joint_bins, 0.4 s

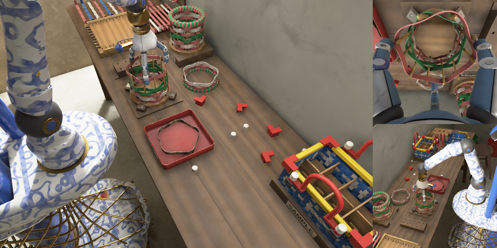R joints -26 14 -2 111 -1 52 -35, 444 164 147, 6 0 -100, 50 86 3, 142, tips 0 -90 142, 75 44 144, -57 33 147. Torso joints 475. Base. Camera 195 -593 757, 29 56 -77, 88 -48 -1

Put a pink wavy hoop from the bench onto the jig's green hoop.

128 128 128 128 128 128 128 219 128 171 135 82 102 131 165 107 118 128 128 128 128
